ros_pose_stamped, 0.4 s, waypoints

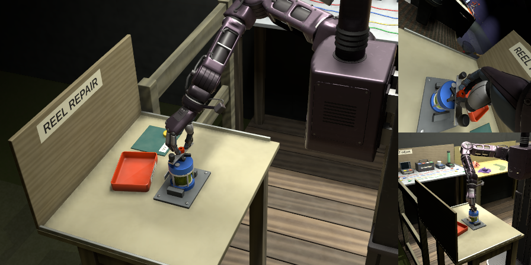R 473 -12 133, 0 0 -100, 59 81 0, 14, tips 13 26 104, 20 53 106, 5 53 106, -8 36 47, -18 35 43. Base. Camera -99 1067 1075, 35 -73 -59, -92 -39 -6
pose: {position: {x: 0.4728, y: -0.0124, z: 0.1326}, orientation: {x: -0.308, y: -0.951, z: 0.002, w: 0.000}}
gripper: {position: 0.0141}
thumb: {thumb_x: 0.0128, thumb_y: 0.0263, thumb_z: 0.1040}
index: {index_x: 0.0203, index_y: 0.0535, index_z: 0.1056}
middle: {middle_x: 0.0054, middle_y: 0.0526, middle_z: 0.1061}
ring: {ring_x: -0.0082, ring_y: 0.0357, ring_z: 0.0470}
little: {little_x: -0.0184, little_y: 0.0346, little_z: 0.0432}
base: {forward: 0.0000, left: 0.0000, turn_left: 0.000}

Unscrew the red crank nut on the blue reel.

pose: {position: {x: 0.4737, y: -0.0136, z: 0.1331}, orientation: {x: -0.654, y: -0.756, z: 0.001, w: 0.002}}
gripper: {position: 0.0220}
thumb: {thumb_x: 0.0125, thumb_y: 0.0220, thumb_z: 0.1040}
index: {index_x: 0.0202, index_y: 0.0575, index_z: 0.1054}
middle: {middle_x: 0.0055, middle_y: 0.0577, middle_z: 0.1049}
ring: {ring_x: -0.0083, ring_y: 0.0354, ring_z: 0.0471}
little: {little_x: -0.0179, little_y: 0.0339, little_z: 0.0439}
base: {forward: 0.0002, left: 0.0000, turn_left: 0.000}
